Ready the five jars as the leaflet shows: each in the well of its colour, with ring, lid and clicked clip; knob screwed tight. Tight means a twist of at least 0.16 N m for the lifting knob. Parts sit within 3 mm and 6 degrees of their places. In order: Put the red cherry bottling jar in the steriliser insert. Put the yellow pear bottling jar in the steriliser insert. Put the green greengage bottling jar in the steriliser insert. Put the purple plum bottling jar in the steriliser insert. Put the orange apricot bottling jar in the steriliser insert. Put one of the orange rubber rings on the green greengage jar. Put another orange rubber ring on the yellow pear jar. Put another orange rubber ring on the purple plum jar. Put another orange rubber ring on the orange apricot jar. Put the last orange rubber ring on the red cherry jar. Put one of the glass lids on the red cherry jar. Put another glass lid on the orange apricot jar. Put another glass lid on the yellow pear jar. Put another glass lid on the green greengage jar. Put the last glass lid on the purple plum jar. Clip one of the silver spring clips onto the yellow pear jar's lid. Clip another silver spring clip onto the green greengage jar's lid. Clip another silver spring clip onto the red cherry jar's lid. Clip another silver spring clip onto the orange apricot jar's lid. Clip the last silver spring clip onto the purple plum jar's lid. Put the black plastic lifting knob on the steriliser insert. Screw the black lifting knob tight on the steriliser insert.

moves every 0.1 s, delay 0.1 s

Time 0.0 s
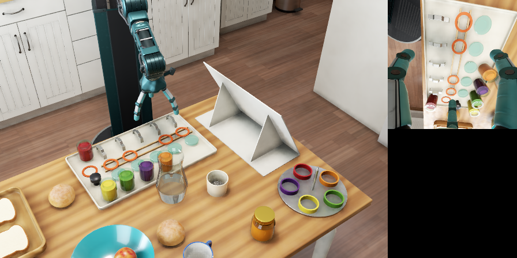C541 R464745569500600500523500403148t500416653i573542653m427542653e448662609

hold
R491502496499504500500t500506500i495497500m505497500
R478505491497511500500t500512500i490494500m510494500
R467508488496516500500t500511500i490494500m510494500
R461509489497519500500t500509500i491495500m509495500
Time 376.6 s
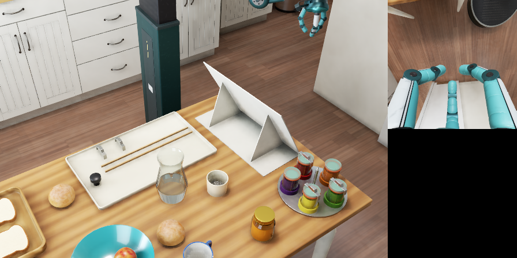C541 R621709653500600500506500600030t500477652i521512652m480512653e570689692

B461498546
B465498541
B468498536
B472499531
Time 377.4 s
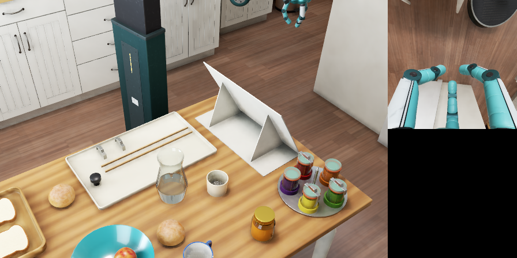C541 R608709673500600500479500598030t500477652i521512652m480512653e549689697

B493500508
hold
R500501501 B499500497
B498500488
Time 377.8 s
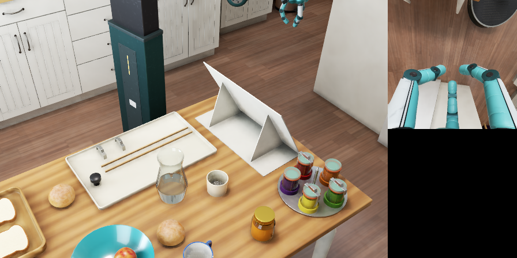C541 R605709673500600500476500597030t500477652i521512652m480512653e547689696

B494500476
B492500463
R499499497 B490500450
R499499497 B488500440
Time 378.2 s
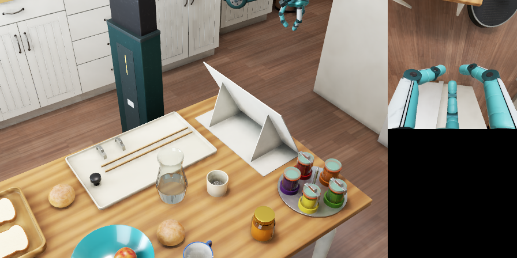C541 R604710666500600500480500598030t500477652i521512652m480512653e545689690

B486501432
B484501425
R499500499 B483501420
B482501416
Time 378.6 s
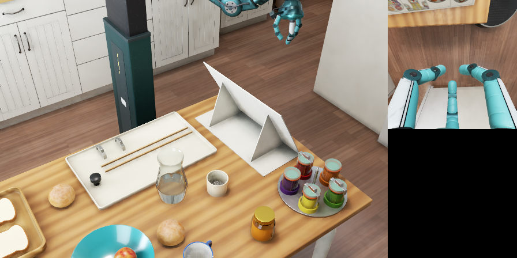C541 R591709633500600500500500600030t500477652i521512652m480512653e540689670

B482501414
B482501414
B483502415
B484501420
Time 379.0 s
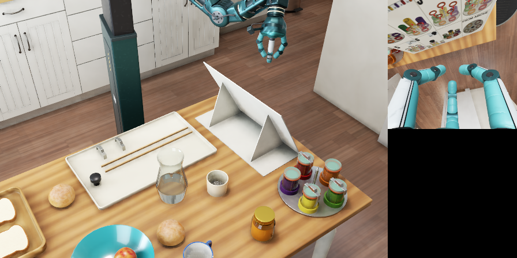C541 R572709603500600500520500598030t500477652i521512652m480512653e527689647

B485501427
B486501435
B488501442
B490501453
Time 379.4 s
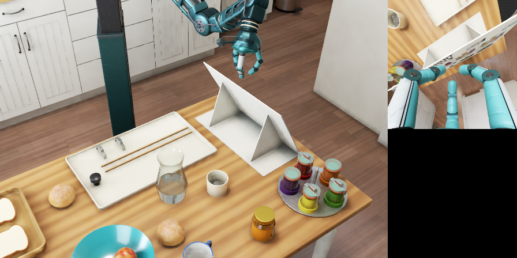C541 R543709573500600500543500590030t500477652i521512652m480512653e512689629

R501500501 B492501465
R502500502 B495501478
B498500490
R503500502
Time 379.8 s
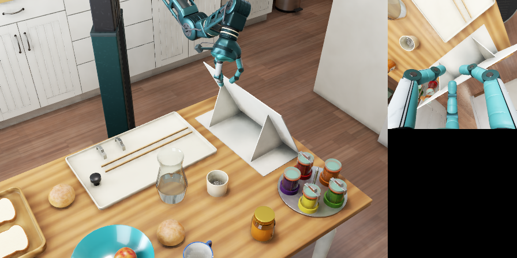C541 R528709563500600500552500585030t500477652i521512652m480512653e503689621

R502500501
hold
hold
hold
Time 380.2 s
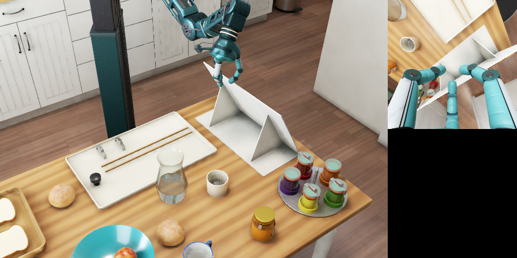C541 R527709563500600500553500585030t500477652i521512652m480512653e503689621

hold
hold
R490506499500501500500
R477512498500502500500
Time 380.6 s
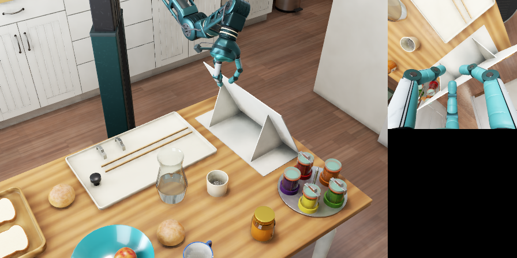C541 R527709563500600500553500585030t500477652i521512652m480512653e503689621

R464518497500504500500
R456522496500504500500
R452525496500505500500
R452525496500505500500
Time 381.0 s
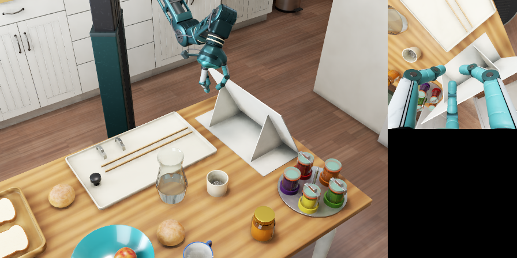C541 R513716561500600500557500582030t500477652i521512652m480512653e494697621

R452525496500505500500
R451526496500505501500
R451526495500505501500
R452525495500505500500
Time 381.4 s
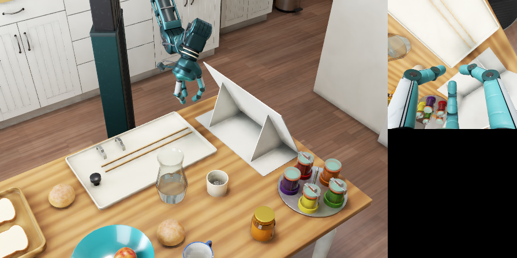C541 R493727559500600500563500578030t500477652i521512652m480512653e482707623

R452525496500505500500
R451525496500505500500
R451525496500504500500
R452525496500505501500
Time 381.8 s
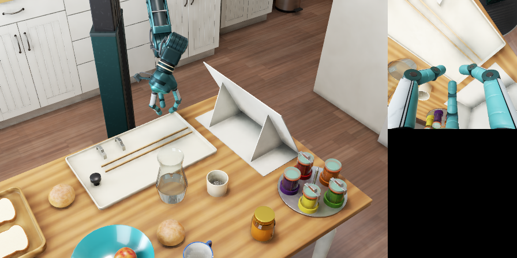C541 R475737557501600500568500573030t500477652i521512652m480512653e470712626

R452526496500505501500
R452525495499505500500
R452525496499505500500
R452525496500505501500
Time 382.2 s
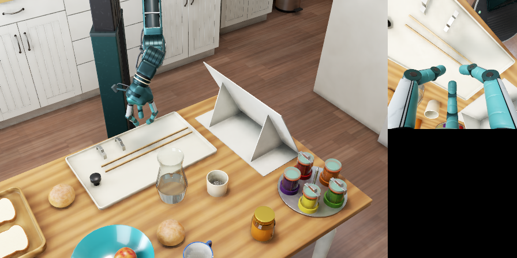C541 R451749554501600500573499568030t500477652i521512652m480512653e460715627

R452525496500505501500
R452525495499505500500
R452524496499505500500
R455523496499504501500
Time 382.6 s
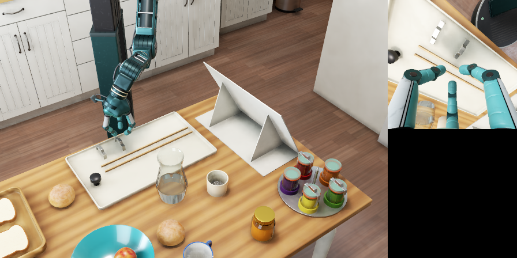C541 R433759552500600501578499563030t500477652i521512652m480512653e451715627

R464518496499503501500
R475513498499503500500
R487506499
hold
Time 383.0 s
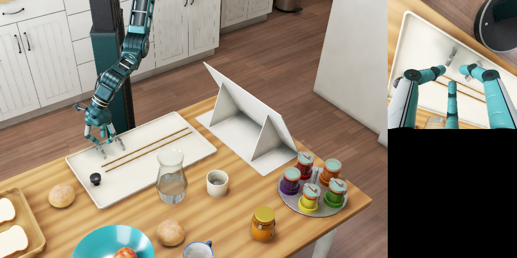C541 R416768550500600500581499559030t500477652i521512652m480512653e444712625

R501499500500500501500
R501500500
hold
R500500500
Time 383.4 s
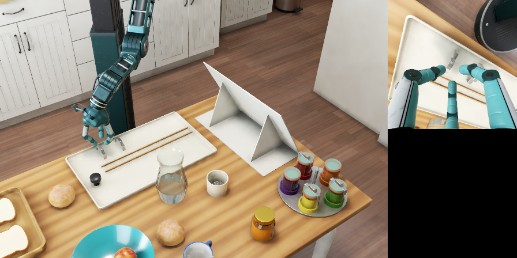C541 R414769550500600500582500558030t500477652i521512652m480512653e444711625

R500501500
R500509501500498500500
R499517501
R499520500500498500500
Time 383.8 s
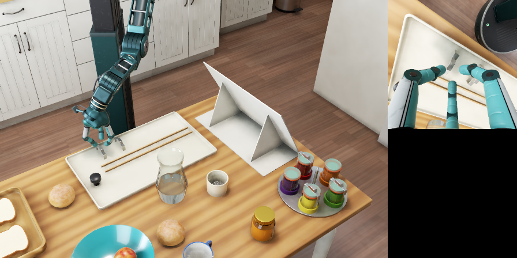C541 R414771550500600500581500559030t500477652i521512652m480512653e444712625

R499517499
R500510500
hold
hold
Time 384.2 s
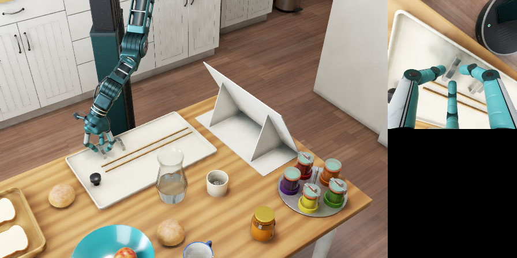C541 R414777550500600500580500560030t500477652i521512652m480512653e443711624

R500500500
hold
R500500500
Rt500502500i498499500m503499500
Rt500505500i496498500m504497500
R500501500
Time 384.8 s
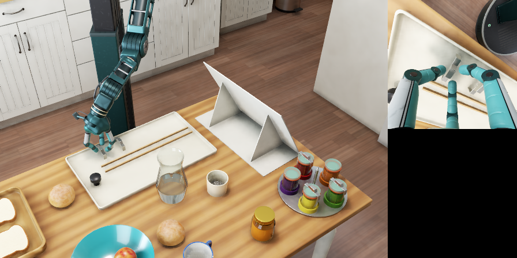C541 R414777550500600500580500560028t500478652i520511652m481511653e443711624

Rt500505500i496498500m505497500
Rt500504500i496498500
Rt500501500i498499500m501499500
R500498500t500503499i496498498m504497498
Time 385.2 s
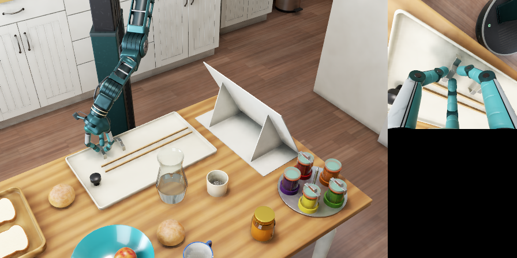C541 R414777550500600500580500560019t500483653i516509653m485509653e443711624

R501489501t500505497i494496496m507496496
R504478500500499500500
R513468499500497500500t500506498i495497498
R521462499500495500500t500506498
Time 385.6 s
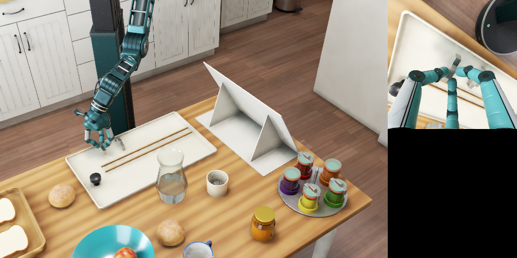C541 R415771550500600500580500561015t500483652i513508651m487508652e444712625

R527459498500493500500i497498499
R530458498501493500500i497498499m505496498
R530458498501493500500
R529458497501493499500
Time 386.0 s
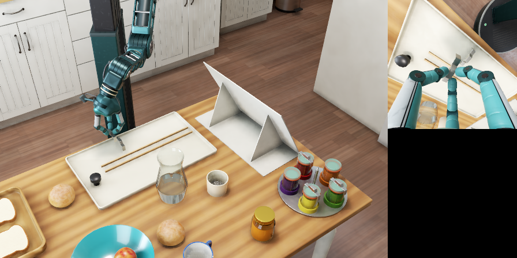C541 R425756549500600499574501567015t500483652i513508651m487508652e448713625

R529458497501493499500
R530458498500493500500i497497498m505496497
R530459498500492500500i497497498m504496497
R530458498501492500500i497497498m504496497
